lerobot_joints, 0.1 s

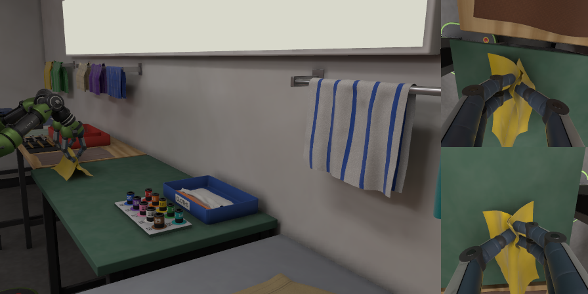R joints -28 -12 131 -18 -83 -155, 397 -89 85, 0 0 -100, -100 1 0, 0, tips 0 -7 145, 12 6 146, -12 6 146. L joints -27 -11 131 -18 -84 -156, 401 98 88, 0 0 -100, 100 2 0, 0, tips 0 7 146, 12 -7 147, -12 -5 147. Torso joints 647. Base. Camera 26 -1784 487, 53 82 -21, 84 -54 0
{"right_j1.pos": -28.3, "right_j2.pos": -11.5, "right_j3.pos": 131.0, "right_j4.pos": -18.1, "right_j5.pos": -83.4, "right_j6.pos": -155.2, "right_grip.pos": 0, "right_thumb_x.pos": 0.0, "right_thumb_y.pos": -6.6, "right_thumb_z.pos": 144.6, "right_index_x.pos": 11.5, "right_index_y.pos": 5.9, "right_index_z.pos": 146.5, "right_middle_x.pos": -11.5, "right_middle_y.pos": 6.1, "right_middle_z.pos": 146.3, "left_j1.pos": -26.6, "left_j2.pos": -11.2, "left_j3.pos": 131.3, "left_j4.pos": -17.6, "left_j5.pos": -83.9, "left_j6.pos": -156.0, "left_grip.pos": 0, "left_thumb_x.pos": 0.0, "left_thumb_y.pos": 7.3, "left_thumb_z.pos": 145.7, "left_index_x.pos": 11.5, "left_index_y.pos": -7.1, "left_index_z.pos": 147.1, "left_middle_x.pos": -11.5, "left_middle_y.pos": -4.8, "left_middle_z.pos": 146.9, "t1.pos": 646.6, "forward.pos": 0.0, "left.pos": 0.0, "turn_left.pos": 0.0}

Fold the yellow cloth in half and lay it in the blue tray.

{"right_j1.pos": -28.0, "right_j2.pos": -9.6, "right_j3.pos": 133.1, "right_j4.pos": -17.8, "right_j5.pos": -87.2, "right_j6.pos": -156.8, "right_grip.pos": 0, "right_thumb_x.pos": 0.0, "right_thumb_y.pos": 4.8, "right_thumb_z.pos": 138.9, "right_index_x.pos": 11.5, "right_index_y.pos": -4.2, "right_index_z.pos": 141.8, "right_middle_x.pos": -11.5, "right_middle_y.pos": -3.8, "right_middle_z.pos": 141.7, "left_j1.pos": -26.5, "left_j2.pos": -9.0, "left_j3.pos": 133.5, "left_j4.pos": -17.4, "left_j5.pos": -88.2, "left_j6.pos": -157.5, "left_grip.pos": 0, "left_thumb_x.pos": 0.0, "left_thumb_y.pos": -7.6, "left_thumb_z.pos": 138.2, "left_index_x.pos": 11.5, "left_index_y.pos": 5.0, "left_index_z.pos": 141.6, "left_middle_x.pos": -11.5, "left_middle_y.pos": 6.9, "left_middle_z.pos": 141.3, "t1.pos": 646.6, "forward.pos": 0.0, "left.pos": -0.2, "turn_left.pos": 0.0}
